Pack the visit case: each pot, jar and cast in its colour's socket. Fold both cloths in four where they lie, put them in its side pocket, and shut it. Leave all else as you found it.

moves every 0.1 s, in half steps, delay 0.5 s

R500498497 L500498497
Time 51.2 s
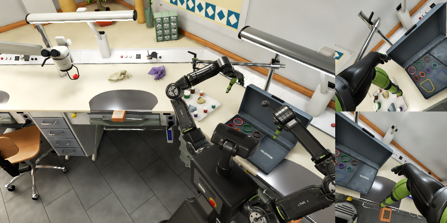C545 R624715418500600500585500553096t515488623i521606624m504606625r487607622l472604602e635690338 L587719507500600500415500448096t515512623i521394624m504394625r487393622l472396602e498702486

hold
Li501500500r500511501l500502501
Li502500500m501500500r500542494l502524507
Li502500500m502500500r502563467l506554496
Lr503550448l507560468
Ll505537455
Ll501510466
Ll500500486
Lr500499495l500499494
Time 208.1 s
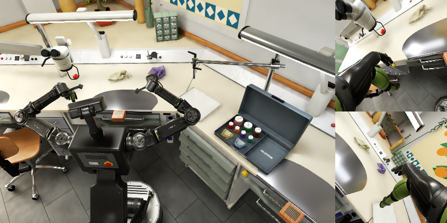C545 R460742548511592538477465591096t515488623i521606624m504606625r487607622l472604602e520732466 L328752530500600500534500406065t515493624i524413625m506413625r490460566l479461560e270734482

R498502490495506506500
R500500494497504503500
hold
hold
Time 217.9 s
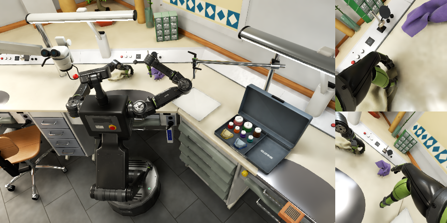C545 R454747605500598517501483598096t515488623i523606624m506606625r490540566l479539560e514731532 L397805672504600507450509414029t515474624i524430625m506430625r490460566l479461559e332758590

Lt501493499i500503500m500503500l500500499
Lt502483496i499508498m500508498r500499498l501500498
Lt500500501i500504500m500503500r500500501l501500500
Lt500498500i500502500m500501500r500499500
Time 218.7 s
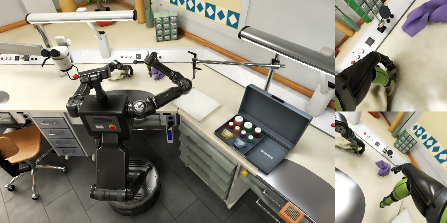C545 R454747605500598518501482598096t515488623i523606624m506606625r490540566l479539560e514731532 L397805673505600508450509414010t516462622i523437624m506438624r490460565l479461558e332758590

Lt503479489i498512495l501499498
Lt503478488i498513495m500511495r500500497l500500498
Lt503477488i498514495m500512495l500500498
Lr500499497l500500498
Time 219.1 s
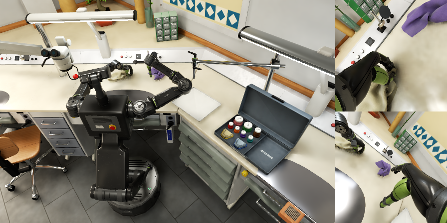C545 R454747605500598518501482598096t515488623i523606624m506606625r490540566l479539560e514731532 L397805673505600508450509414000t516456621i523442624m506443623r490460563l479461556e332758590

Lt503476487i499515494m499513494l500499498
Lt503475487i498516494r500499498
Lr500499498l500499499
Lm498514493l500499499
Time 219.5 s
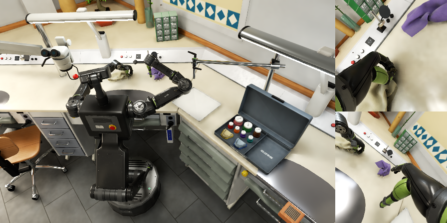C545 R454747605500598518501482598096t515488623i523606624m506606625r490540566l479539560e514731532 L397805673505600508450509414000t516455620i522441624m506443623r490460560l479460554e332758590

Lt503474486i498517493r499499499
Lr499499499
hold
Lr500499500
hold
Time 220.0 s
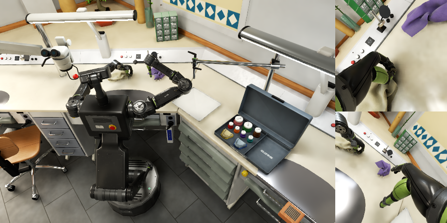C545 R454747605500598518501482598096t515488623i523606624m506606625r490540566l479539560e514731532 L397805673505600508450509414000t517455621i522441625m507444624r490458556l478459551e332758590

hold
L498496496
hold
hold
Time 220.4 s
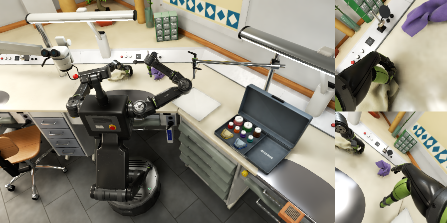C545 R454747605500598518501482598096t515488623i523606624m506606625r490540566l479539560e514731532 L397805673505600508450509414000t517455621i524441625m505446623r490457556l478458551e332758590

hold
Lm500512494
L497494497
L496488496e497492500
L493480493m498512493e492488500
L491472492i496518493e487486499
L490466491t502474486e486484501
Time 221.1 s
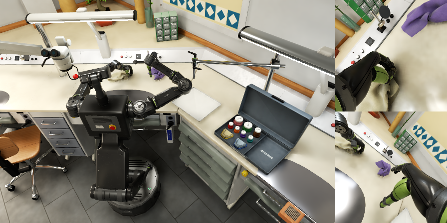C545 R454747605500598518501482598096t515488623i523606624m506606625r490540566l479539560e514731532 L397805672505600508450509414000t518455621i524441625m506447623r490457556l478458551e332758590

L491466489501500499500e485482502
L487458488505498497500e467480498
L481446483510496495500t502474485e454484494
L478438480514494494500e444484490
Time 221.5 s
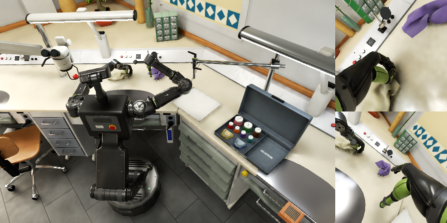C545 R454747605500598518501482598096t515488623i523606624m506606625r490540566l479539560e514731531 L396801672505600508450509414000t518454621i524441625m505448623r490457556l478458551e330756590

L480432480516494491500
L480444477515494492500
L479436479515494492500
L479438479515494492500
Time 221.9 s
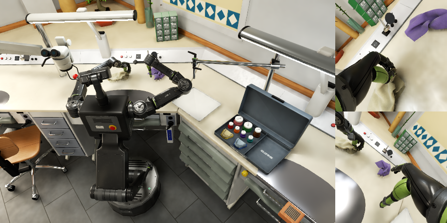C545 R454747605500598517501483598096t515488623i523606624m506606625r490540566l479539560e514731532 L393793669506599511452513413000t517454621i523441625m505448623r490457556l478458551e322752590

L479438479517494493500
L479438479517494493500
L480438480515494492500
L483436480515494492500e477478490
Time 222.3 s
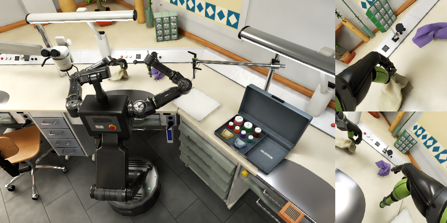C545 R454747605500598518501482598096t515488623i523606624m506606625r490540566l479539560e514731531 L389779665511596524457526414000t517454621i523441625m505448623r490457556l478458551e311748587

L486438480514492494500
L489438479514492496500
L489436479514494496500
L488436481515494495500
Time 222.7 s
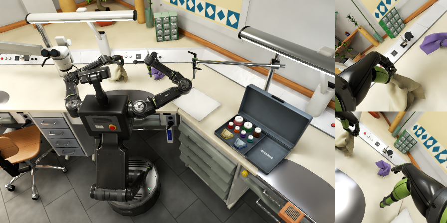C545 R454747605500598518501482598096t515488623i523606624m506606625r490540566l479539560e514731531 L385766662516592536463539416000t517454621i523441625m505448623r490457556l478458551e303746585

L488436481514494494500
L489438479512494495500
L489436479514492496500e493478493
L489436479515492495500e491478492
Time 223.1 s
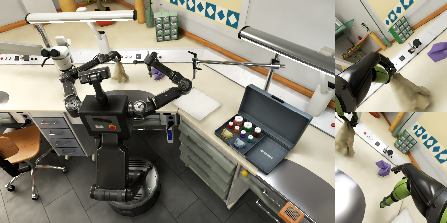C545 R454747605500598518501482598096t515488623i523606624m506606625r490540566l479539560e514731532 L383753658517587547469550419000t517454621i523441625m505448623r490457556l478458551e299742583

L489436479515494495500e491480492
L489446482511494497500
L492460488508496497500
L497480492
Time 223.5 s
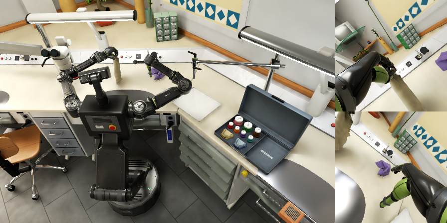C545 R454747605500598518501482598096t515488623i523606624m506606625r490540566l479539560e514731532 L381739654518581556475559423000t517454621i523441625m505448623r490457556l478458551e297738581

L498492496
hold
L499498499
hold
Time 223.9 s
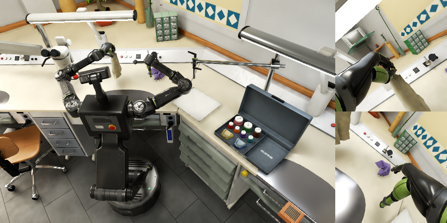C545 R454747605500598518501482598096t515488623i523606624m506606625r490540566l479539560e514731532 L379728651518575564480566428000t517454621i523441625m505448623r490457556l478458551e296734580

hold
hold
hold
hold
